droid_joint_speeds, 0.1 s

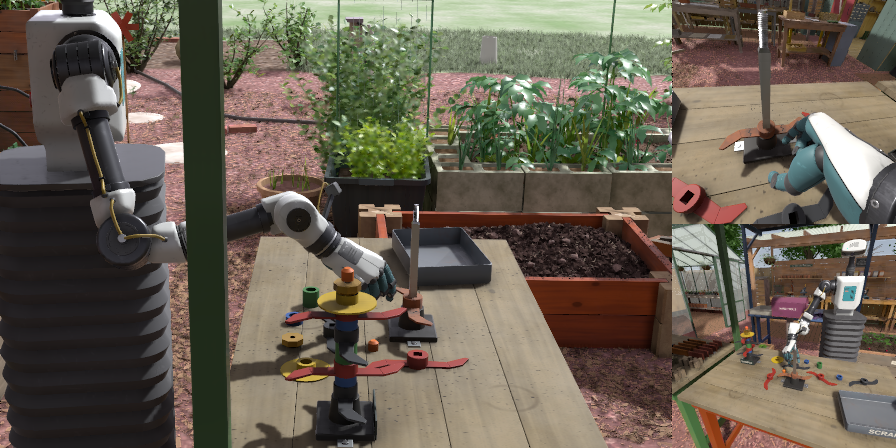R joints 8 27 97 21 -59 53, 533 -369 86, 31 40 -87, 79 -62 0, 30, tips 15 15 124, 15 78 125, 7 43 74, -10 40 66, -22 39 60. Torso joints 448. Base. Camera 190 -2082 788, 15 94 -31, 99 -15 1

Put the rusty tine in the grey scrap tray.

[0.64, -0.15, -0.78, 0.05, 0.12, -0.43, 0.69, 0.000, 0.000, 0.000, 0.000, 0.000, 0.000, 0.000, 0.000, 0.000, 0.000, 0.000, 0.000, 0.000, 0.000, 0.000, 0.000, 0.000, 0.000, 0.00]
